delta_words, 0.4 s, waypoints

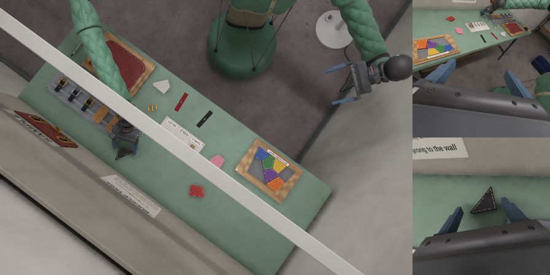R -368 1224 40, -22 67 -71, -95 0 30, 87. L 476 964 264, -83 54 -16, -24 -7 97, 110. Base. Camera 1259, 1 100 8, 100 -1 0

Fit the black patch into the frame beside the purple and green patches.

R left 1 down 15 near 5 close 6 L right 0 B500500500
